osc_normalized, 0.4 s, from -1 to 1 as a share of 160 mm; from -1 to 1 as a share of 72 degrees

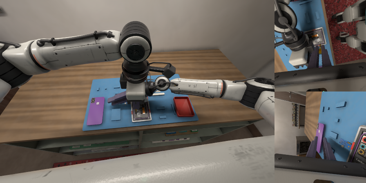R 417 80 56, 4 90 -43, -2 -43 -90, 20. L 344 -33 133, 0 0 -100, -99 14 0, 10. Base. Head -8 54. Camera 142 -10 506, 58 -8 -81, -13 -99 0

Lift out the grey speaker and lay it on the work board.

[0.000, 0.000, 0.000, 0.000, 0.000, 0.000, 0.69, 0.004, 0.012, 0.000, 0.001, -0.003, 0.718, 1.00, 0.000, 0.000, 0.000, 0.000, 0.000]
